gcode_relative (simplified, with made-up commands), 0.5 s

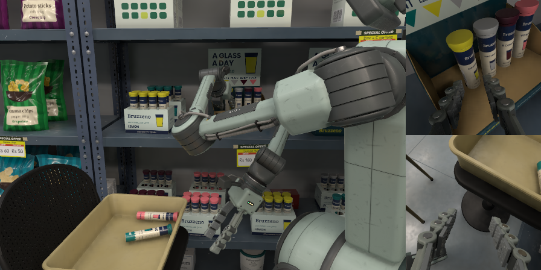R 383 195 565, 29 50 -82, 87 -50 0, 55. L 716 -189 823, 41 -74 -53, -87 -49 2, 33. Camera -111 674 1028, 72 -64 -26, -67 -75 0

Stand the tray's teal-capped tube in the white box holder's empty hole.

T2 G91 G1 X-62.0 Y83.2 Z13.7 A9.3 B-2.9 C1.9 S32.7
